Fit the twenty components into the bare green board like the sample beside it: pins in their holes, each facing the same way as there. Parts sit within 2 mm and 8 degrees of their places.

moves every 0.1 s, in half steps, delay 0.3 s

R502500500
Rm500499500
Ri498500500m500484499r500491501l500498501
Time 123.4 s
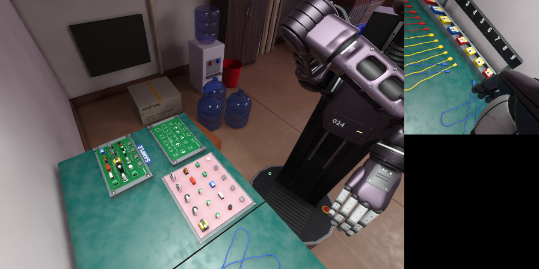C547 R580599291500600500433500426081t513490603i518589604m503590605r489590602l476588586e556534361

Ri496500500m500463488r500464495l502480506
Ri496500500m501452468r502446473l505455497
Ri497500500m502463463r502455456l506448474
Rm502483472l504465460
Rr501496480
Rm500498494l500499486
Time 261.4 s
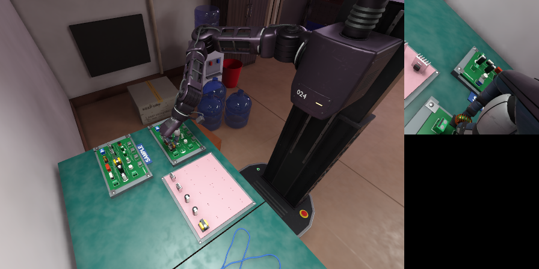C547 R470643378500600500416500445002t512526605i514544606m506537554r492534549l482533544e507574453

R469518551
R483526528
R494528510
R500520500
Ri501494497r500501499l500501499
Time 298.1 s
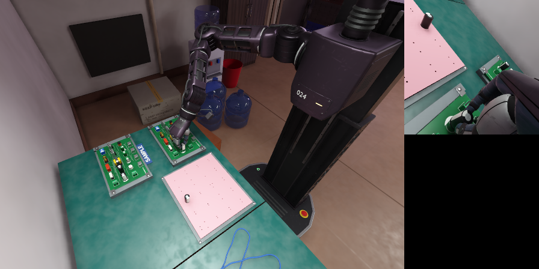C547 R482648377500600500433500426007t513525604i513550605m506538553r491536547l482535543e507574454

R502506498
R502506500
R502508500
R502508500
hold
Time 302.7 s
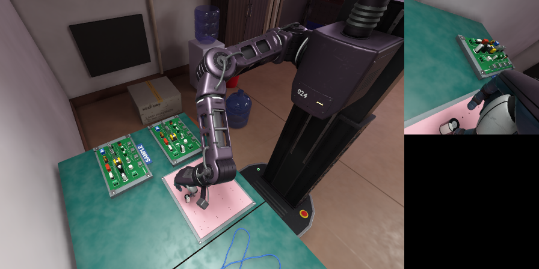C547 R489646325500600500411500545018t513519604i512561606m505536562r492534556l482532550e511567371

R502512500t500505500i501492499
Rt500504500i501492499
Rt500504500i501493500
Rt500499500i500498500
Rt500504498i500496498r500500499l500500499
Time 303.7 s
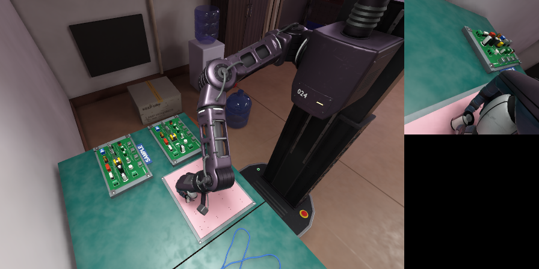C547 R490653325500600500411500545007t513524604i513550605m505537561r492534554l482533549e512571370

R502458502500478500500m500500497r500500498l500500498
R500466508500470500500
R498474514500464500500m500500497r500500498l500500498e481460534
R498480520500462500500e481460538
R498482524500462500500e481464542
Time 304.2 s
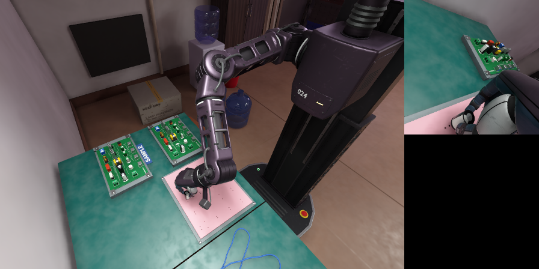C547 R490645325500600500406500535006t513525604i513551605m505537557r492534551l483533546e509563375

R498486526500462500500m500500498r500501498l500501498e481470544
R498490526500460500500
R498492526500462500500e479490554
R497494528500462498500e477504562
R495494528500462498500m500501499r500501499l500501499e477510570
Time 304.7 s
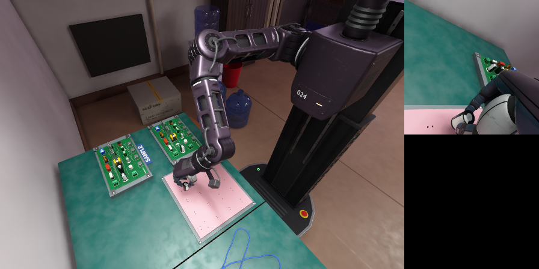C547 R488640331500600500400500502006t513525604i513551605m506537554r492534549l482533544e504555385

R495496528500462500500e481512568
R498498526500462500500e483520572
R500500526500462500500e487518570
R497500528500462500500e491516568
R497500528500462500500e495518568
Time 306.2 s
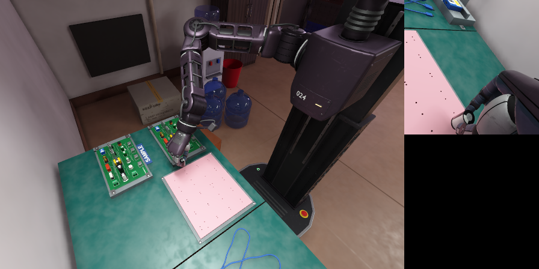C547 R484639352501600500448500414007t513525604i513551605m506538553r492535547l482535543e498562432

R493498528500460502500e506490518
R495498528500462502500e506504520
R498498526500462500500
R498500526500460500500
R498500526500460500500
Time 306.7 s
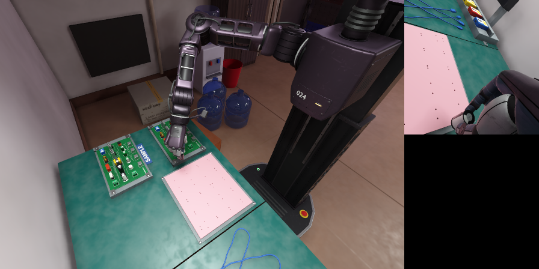C547 R482639360500600500480500402007t513525604i513551605m506538553r492535547l482535543e500561438

R497500528500460500500
R497498528500460500500
R497498528500460502500
R498500526500460502500
R496500526500460500500
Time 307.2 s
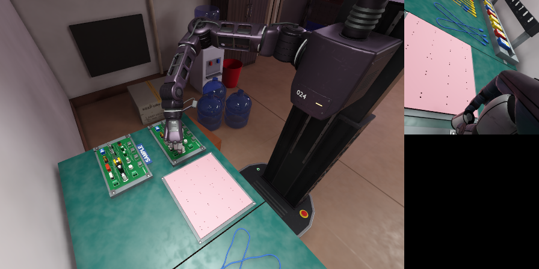C547 R481639367501600500514500401007t513525604i513551605m506538553r492535547l482535543e502568444

R496498526500460500500
R498500526500460500500e498502492
R498500526500462500500e496500488
R496502526502462500500t500509498i502490497r499501500
R495502528502462500500
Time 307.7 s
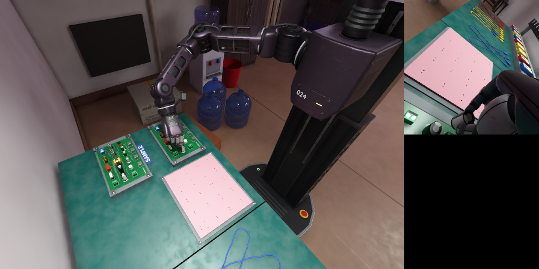C547 R480639374500600499548499412007t513525604i513551605m506538553r492535547l482535543e502571443

R498504526500462500500e492502480
R498506526500462502500e492498480
R496510524500462502500
R498518520502464500500
R500524514502468500500
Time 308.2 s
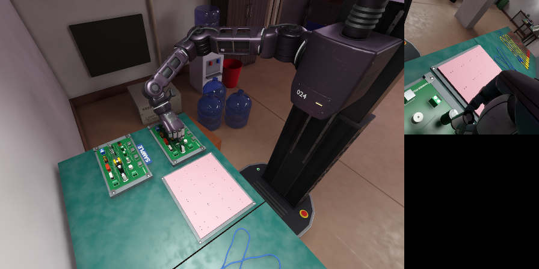C547 R478640381501600499575499434007t513525604i514550605m506538553r491536547l482535542e500572438

R502532506500480500500
R502534502
R502522500
R502508500502500502500
R502500498
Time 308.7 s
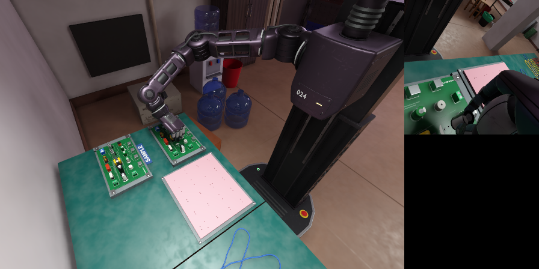C547 R478646385501600500589499455007t513525604i514550605m506538553r491536547l482535542e499576433

hold
hold
hold
R502500498
R502504496502498502500
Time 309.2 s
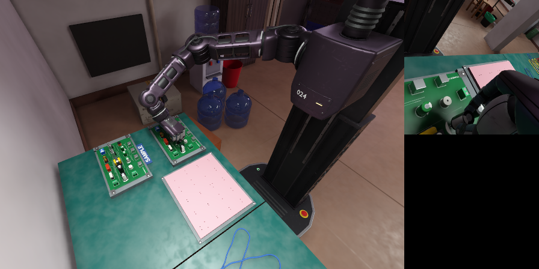C547 R477648385500600500589500455007t513525604i514550605m506538553r491536547l482535542e499577432

R502508496
R504508498502498500500
R502508500
R502508500t502510497i501491497
R502508500
R502506500
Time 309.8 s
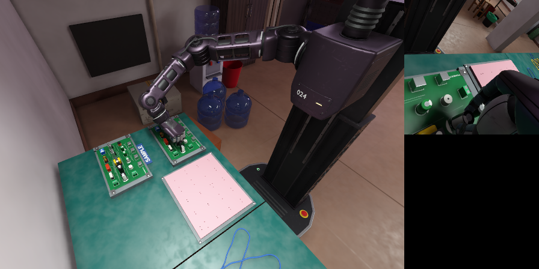C547 R477650384500600502590501456007t513525604i514550605m506538553r491536547l482535542e499578431

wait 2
Rt500507498i501493498
R502498500t500502499i500498499
Rt500499500i500501500
Rt500497500i500503500
Rt500496500i500504500
R502496498
R502484498t500499500i500504500m500499502r500500501l500500501
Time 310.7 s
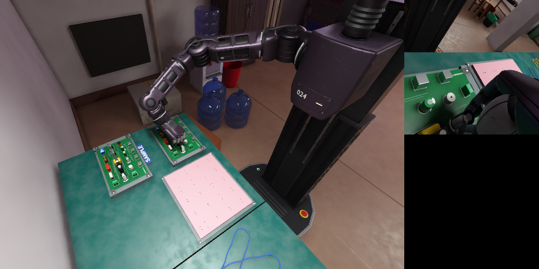C547 R477652385500600502590501456009t513524604i513552605m506538553r491536547l482535542e499578430

R504468500500502500500t500496500i500507500m500499506r500500503l500499504
R508450502500512500500t500486500i500516500m500498506r500499504
R514438506500522500500i499514500m500499506r501497504e509460550
R526440512498530500500m500500504r500498504l501498503e515456564
R540450521498532500500m500501503r500499504l501499503e526466581
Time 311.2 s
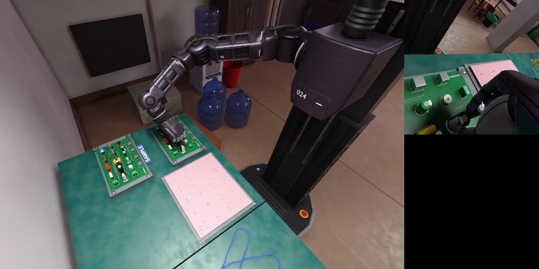C547 R478647385500600502589501455016t513519604i513559605m506537556r491536549l482534545e499575434

R555466529500534500500
R563482535500534500500i500501500
R569492535498534498500m500500501r500500501l500500501
R565498533498532498500
R554500525498526498500
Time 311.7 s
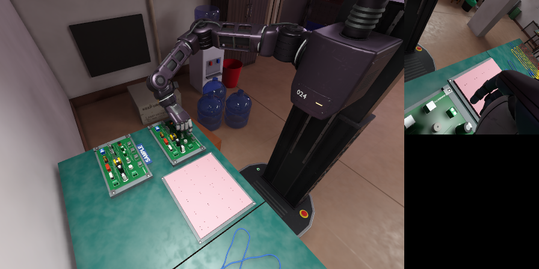C547 R487635390499600501574501433035t513507604i512571605m506537562r492534555l482533549e506568454

R538500517498518500500
R520500508500510500500
R508500502
hold
hold
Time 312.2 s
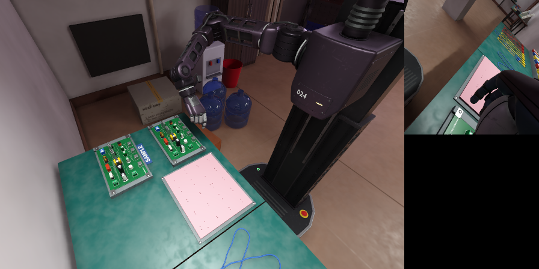C547 R500635397500600500556500417035t513507604i512572605m506537562r492534555l482533550e516568467

hold
hold
hold
hold
hold
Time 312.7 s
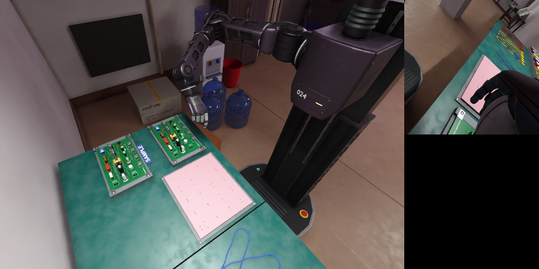C547 R500635397500600500556500417035t513507604i512572605m506537562r492534555l482533550e516568468

hold
hold
hold
hold
hold
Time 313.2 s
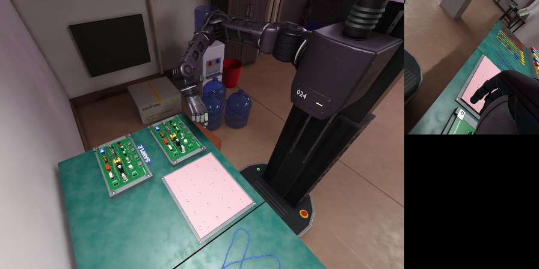C547 R500635397500600500556500417035t513507604i512572605m506537562r492534555l482533550e516568467

done
